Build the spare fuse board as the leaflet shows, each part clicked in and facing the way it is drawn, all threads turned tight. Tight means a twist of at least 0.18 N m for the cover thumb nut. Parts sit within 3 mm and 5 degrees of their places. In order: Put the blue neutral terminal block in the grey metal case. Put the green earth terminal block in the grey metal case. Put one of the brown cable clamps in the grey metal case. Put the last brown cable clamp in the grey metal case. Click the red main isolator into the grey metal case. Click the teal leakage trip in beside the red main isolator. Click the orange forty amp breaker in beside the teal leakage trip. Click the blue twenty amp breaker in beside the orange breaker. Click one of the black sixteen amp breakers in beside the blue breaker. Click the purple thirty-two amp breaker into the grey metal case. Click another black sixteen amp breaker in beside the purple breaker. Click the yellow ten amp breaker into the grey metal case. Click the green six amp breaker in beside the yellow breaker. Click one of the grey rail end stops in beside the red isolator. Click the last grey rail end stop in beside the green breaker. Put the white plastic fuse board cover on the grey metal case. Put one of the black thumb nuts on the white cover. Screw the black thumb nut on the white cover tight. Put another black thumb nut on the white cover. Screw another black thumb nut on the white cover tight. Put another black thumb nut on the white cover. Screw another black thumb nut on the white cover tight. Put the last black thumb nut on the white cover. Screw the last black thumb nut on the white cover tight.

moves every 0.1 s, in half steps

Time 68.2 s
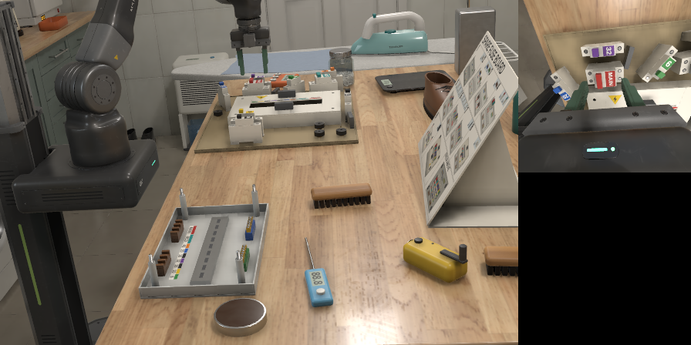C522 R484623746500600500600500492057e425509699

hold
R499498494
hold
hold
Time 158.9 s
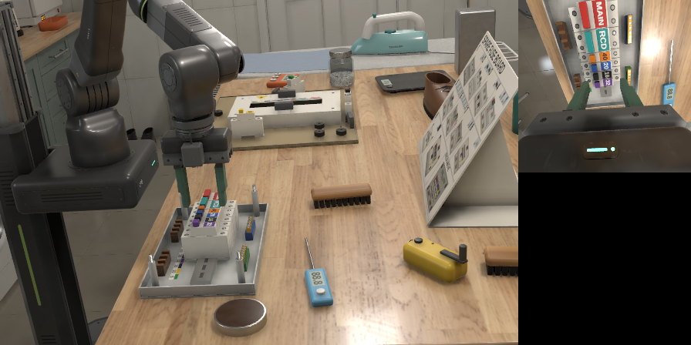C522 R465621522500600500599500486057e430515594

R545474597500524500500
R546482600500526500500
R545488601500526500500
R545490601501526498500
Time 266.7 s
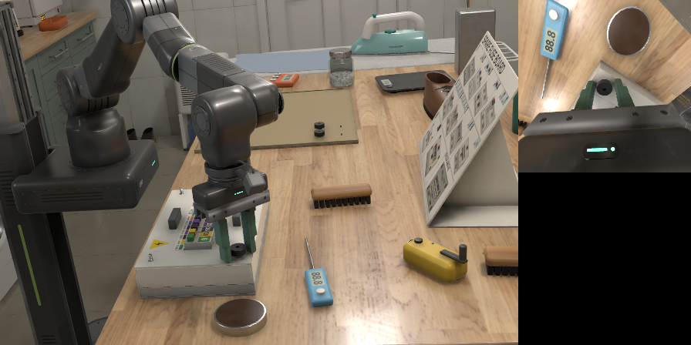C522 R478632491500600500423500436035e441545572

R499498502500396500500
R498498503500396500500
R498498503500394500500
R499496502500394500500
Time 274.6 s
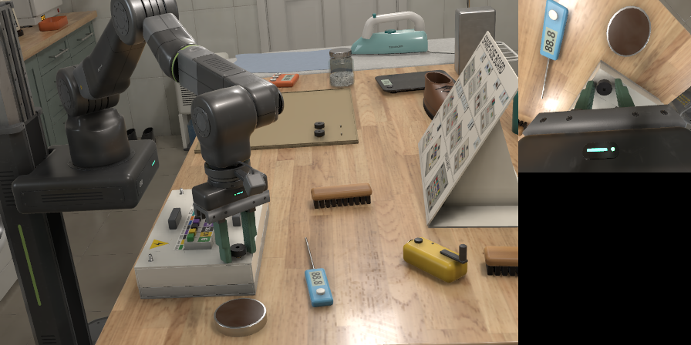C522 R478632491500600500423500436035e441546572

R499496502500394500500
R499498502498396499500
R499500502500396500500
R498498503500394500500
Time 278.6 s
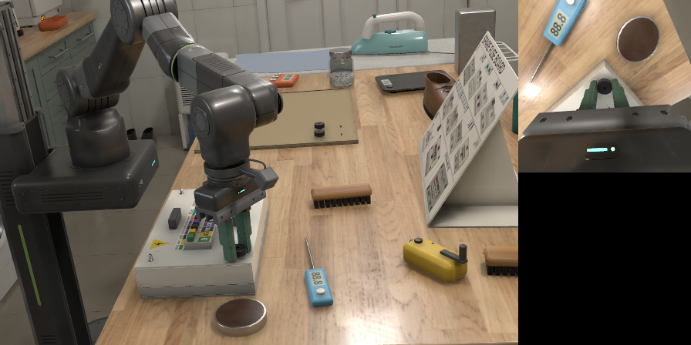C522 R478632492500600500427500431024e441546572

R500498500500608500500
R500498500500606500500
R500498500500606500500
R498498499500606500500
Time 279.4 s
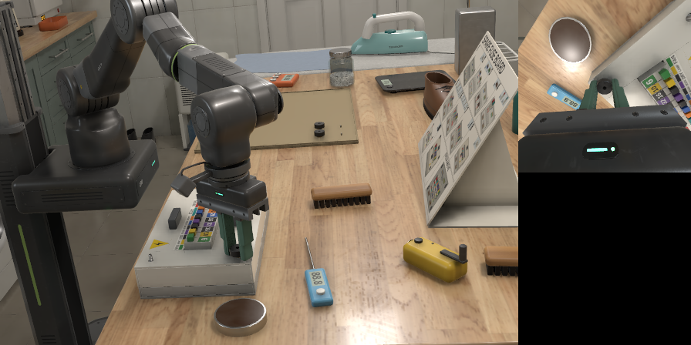C522 R479632492500600500431500573024e441545572

R498496499500606500500
R498496499500606500500
R497496501500606500500
R497496501500608500500
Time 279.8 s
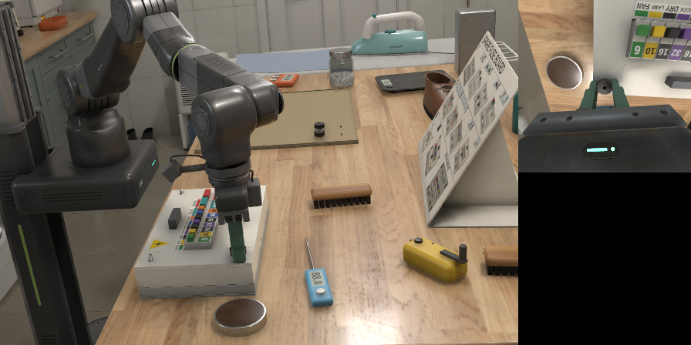C522 R479632492500600500503500600024e441545572

R497496501500600500500
R497496501500562500500
R497496501500522500500
hold
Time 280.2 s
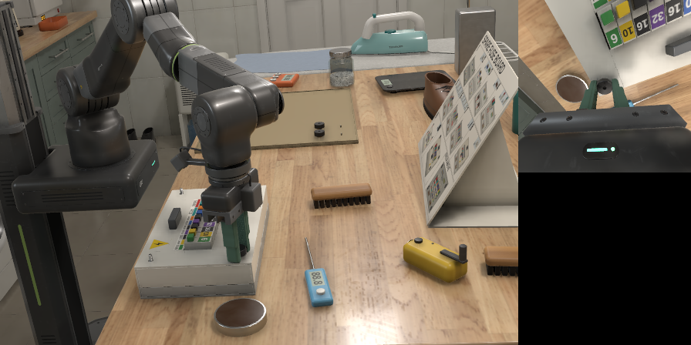C522 R479632491500600500540500591024e441545572

hold
R497496501500500500511
hold
hold
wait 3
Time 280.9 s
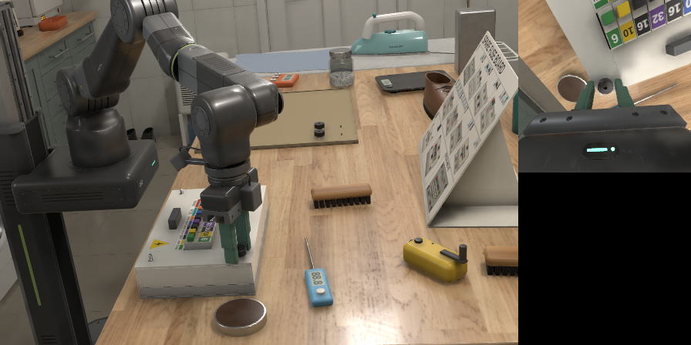C522 R478632491500600500540500591035e441545572

R498498503500476500500
R498498503500434500500
R499498502500404500500
R499498502500396500500
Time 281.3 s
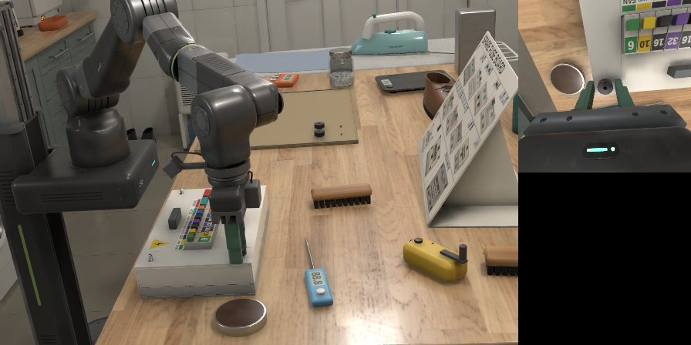C522 R478632491500600500500500600035e441545572

R498498503500396500500
R498498503500394500500
R499498502500394500500
R499498502500394500500
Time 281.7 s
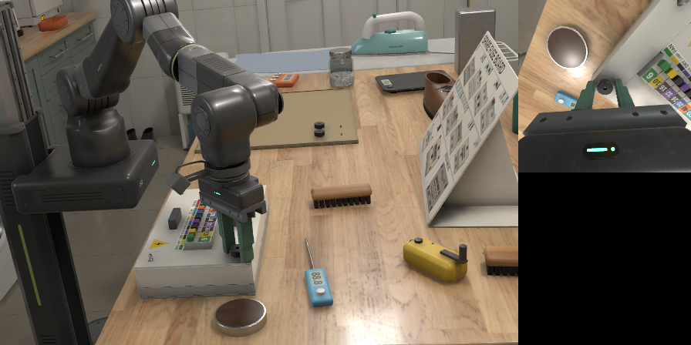C522 R479632491500600500429500571035e441546572

R498498503500394500500
R498498503500394500500
R499498502500396500500
R499498502500396500500
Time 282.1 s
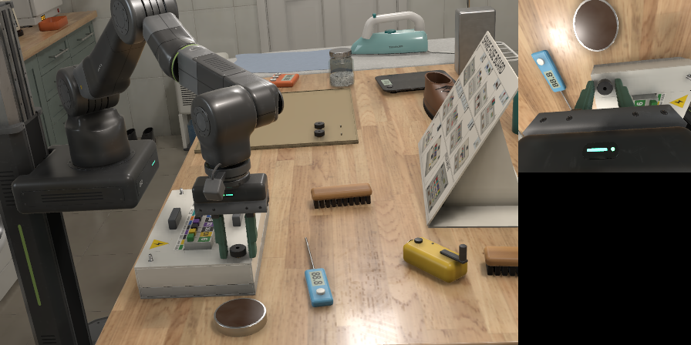C522 R479632491500600500400500500035e441546572

R497496501500394500500
R496496502500394500500
R498498503500394500500
R498498503500394500500
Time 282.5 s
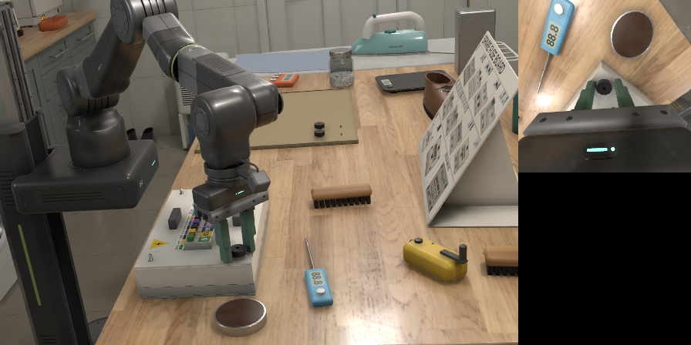C522 R478632491500600500429500429035e441546572

R499498502500396500500
R499498502500396500500
R499498502500394500500
R498498503498394499500
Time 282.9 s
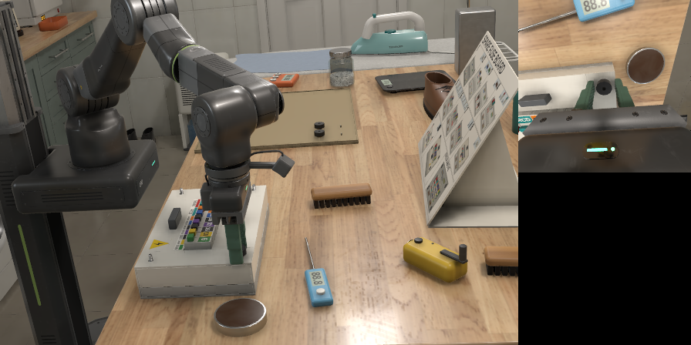C522 R479632491500600501500501400035e441546572

R498498503498394499500
R499496502500394500500
R499498502500396500500
R499498502500396500500
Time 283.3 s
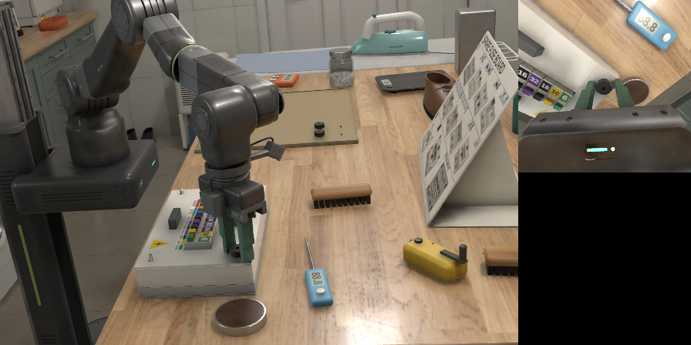C522 R479632491500600500571500429035e441546572

R496496502500394500500
R496498502500394500500
R498498503498394499500
R499498502498394499500
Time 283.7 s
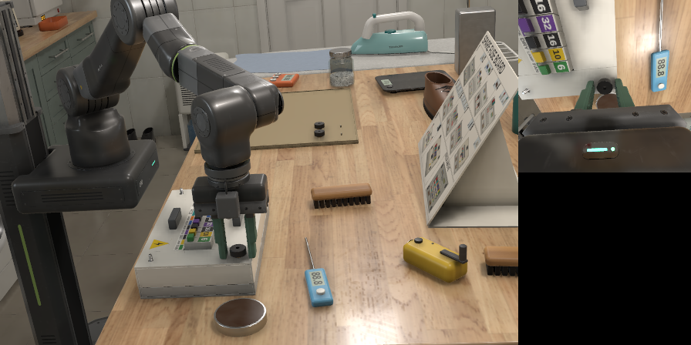C522 R478632491500600500600500500035e441545572

R499496502500418500500
R499498502500460500500
hold
hold
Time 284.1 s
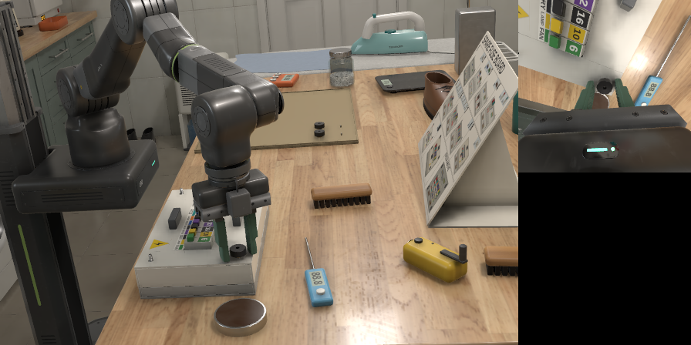C522 R479632491500600500593500537035e441545572

R499498502500502500494
hold
hold
hold
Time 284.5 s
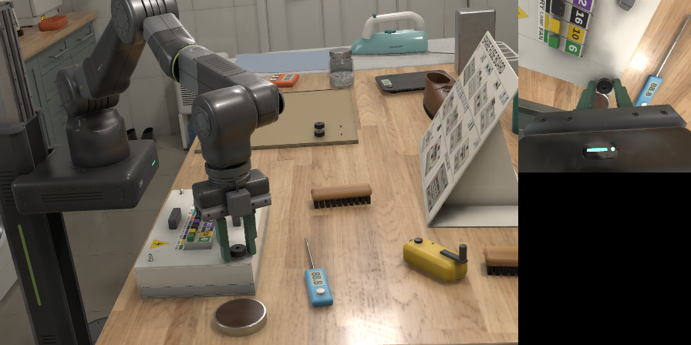C522 R479632491500600500593500536029e441546572

R496498502500500500494
hold
R498498503500500500494
hold
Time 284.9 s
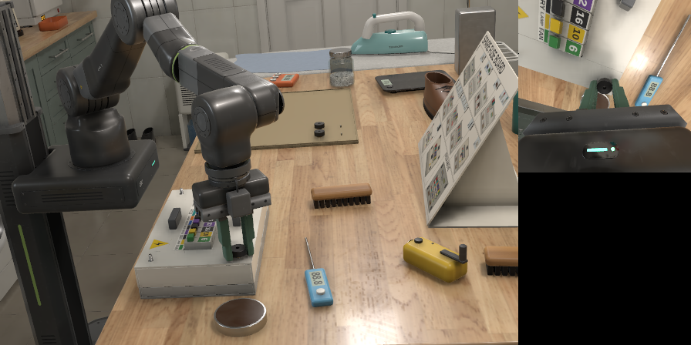C522 R479632491500600500593500536024e441546572

R498498503500522500500
R498498503500564500500
R498498503500596500500
R498498503500604500500
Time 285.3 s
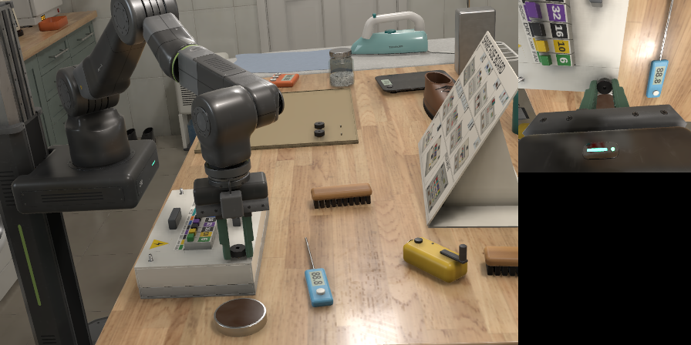C522 R478632491500600500600500496024e441546572

R498498503500604500500
R499498502500606500500
R499498502500606500500
R499498502500606500500
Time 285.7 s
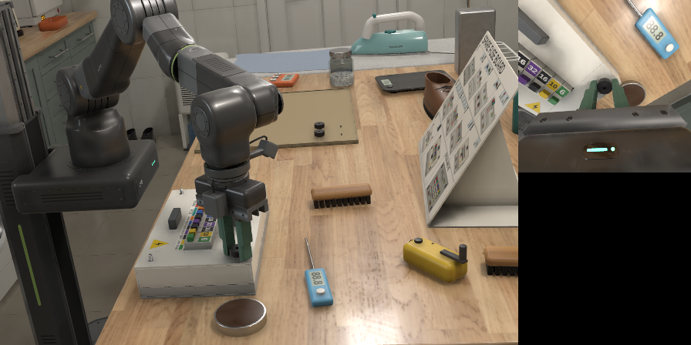C522 R478632491500600500568500427024e441546572

R501496503500606500500
R501496503500606500500
R502496501500606500500
R500496500500604500500
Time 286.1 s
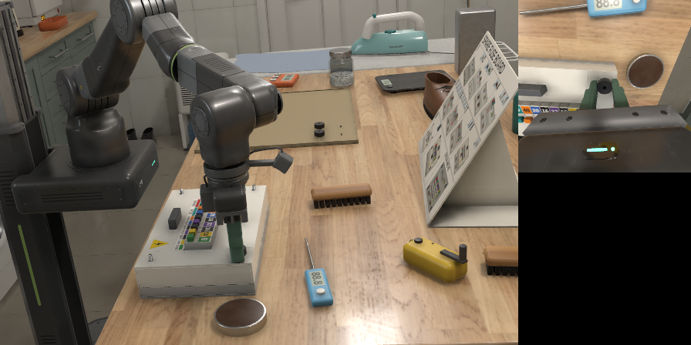C522 R478632492500600500496500400024e441546572

R500496500500604500500
R500496500500606500500
R500496500500606500500
R501496498500606500500
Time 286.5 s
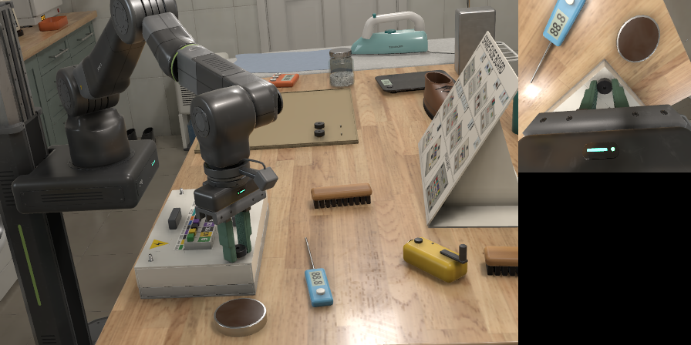C522 R478632492500600500427500432024e441545572

R501496498500606500500
R501496498500606500500
R499496497498606499500
R499496497497606501500
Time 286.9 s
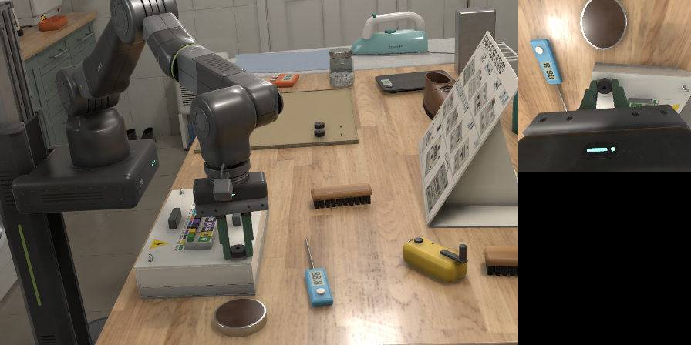C522 R478632492500600501400500504024e441546572

R498496499499606502500
R498496499499604502500
R498496499499604502500
R497496498500606500500
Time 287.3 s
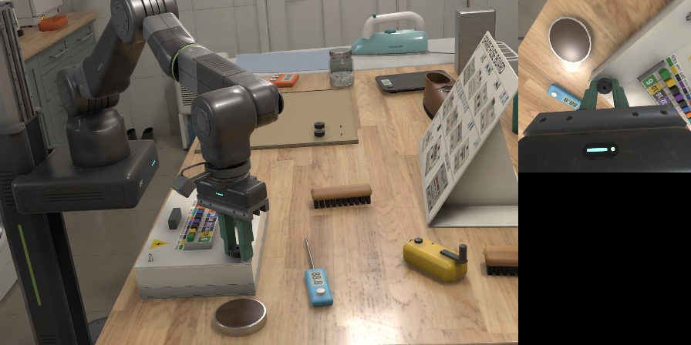C522 R479632492500600500432500573024e441545572

R497496498500606500500
R496496500499606502500
R496496500500606500500
R496496500500606500500
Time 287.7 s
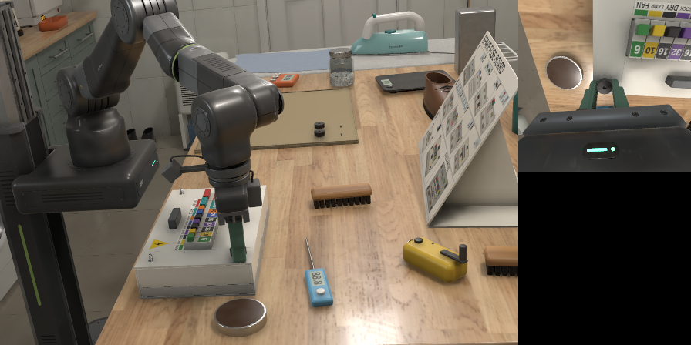C522 R479633492500600500504500600024e441545572

R496496500500582500500
R497496501500540500500
hold
hold
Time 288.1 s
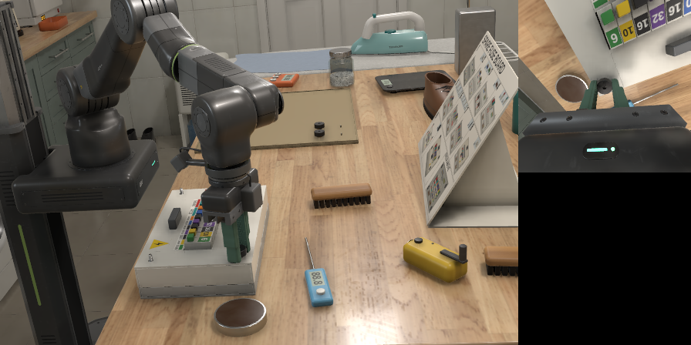C522 R479633491500600500540500592024e441545572

R496496502500500500511
hold
hold
hold
R499498502500492500500
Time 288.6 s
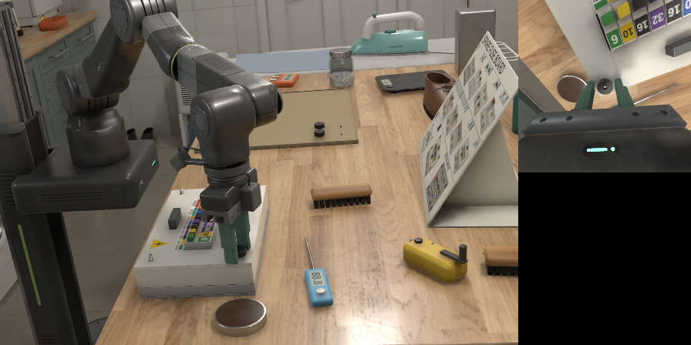C522 R478632491500600500540500592035e441545572

R499498502500456500500
R499498502500418500500
R499498502500398500500
R499498502500394500500
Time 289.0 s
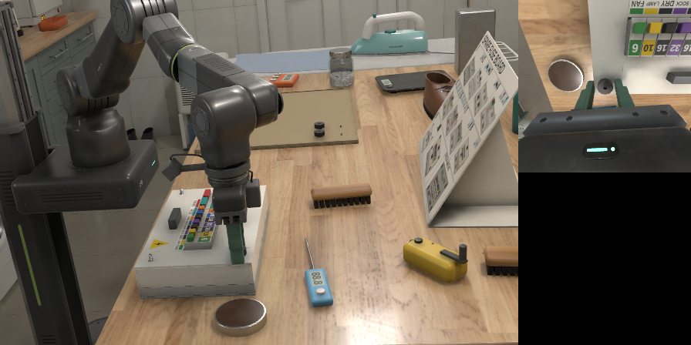C522 R478632491500600500490500600035e441546572

R498498503500394500500
R498496503500396500500
R499496502500396500500
R499498502500394500500
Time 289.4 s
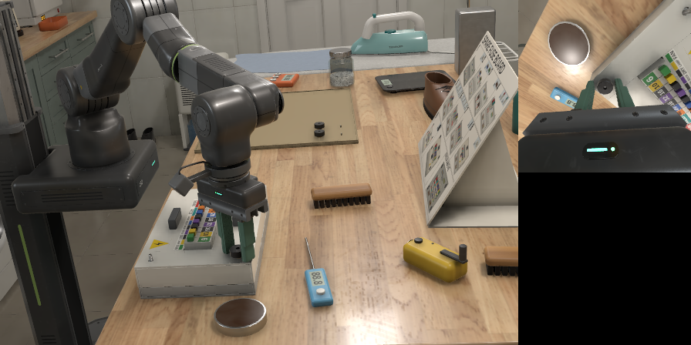C522 R479632491500600500423500564035e441546572

R496500502500394500500
R496498502498394499500
R499496502498394499500
R499496502500394500500
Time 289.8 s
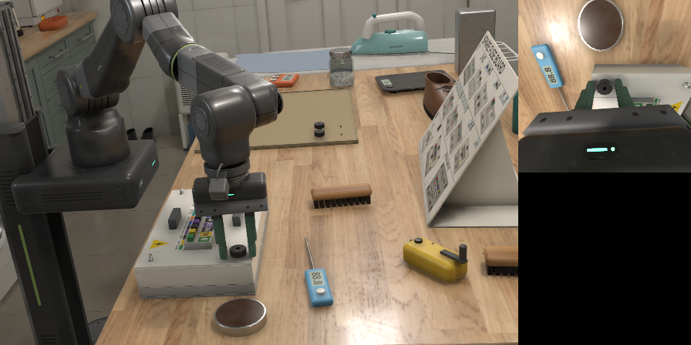C522 R478632491500600500401500490035e441545572

R499498502500396500500
R498498503500396500500
R498498503500394500500
R499498502500394500500
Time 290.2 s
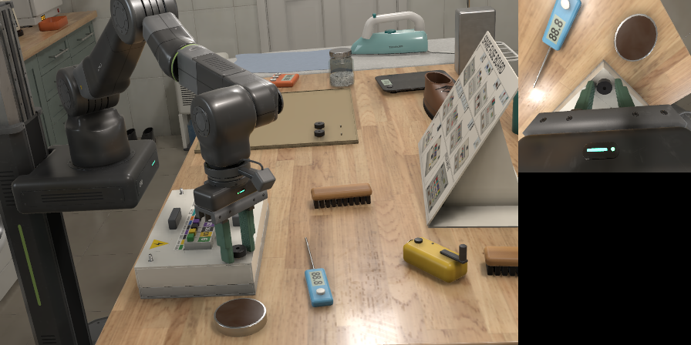C522 R478632491500600500437500423035e441545572

R499498502500394500500
R496498502500394500500
R498498503500396500500
R499498502498396499500
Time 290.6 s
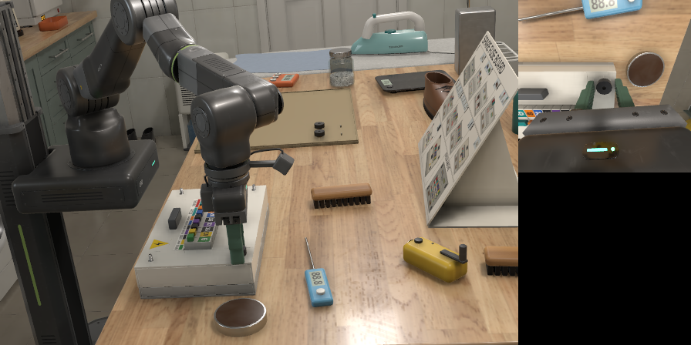C522 R478632491500600501510501400035e441546572

R499498502498394499500
R496496502500394500500
R499496502500394500500
R499498502500394500500
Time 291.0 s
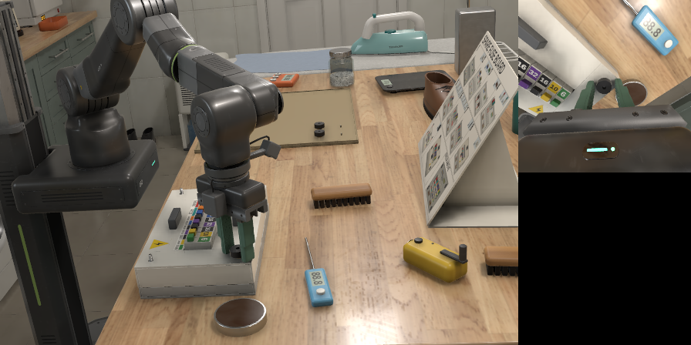C522 R478632491500600500577500437035e441546572

R498498503498396499500
R498498503498396499500
R499496502500394500500
R499498502500402500500
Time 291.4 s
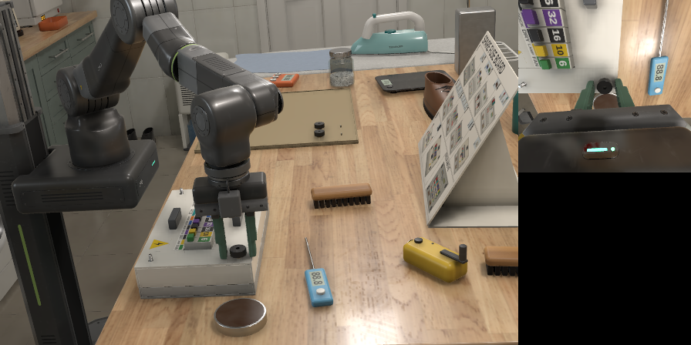C522 R478632491500600500600500510035e441546572

R499498502500438500500
hold
hold
R496498502500500500494
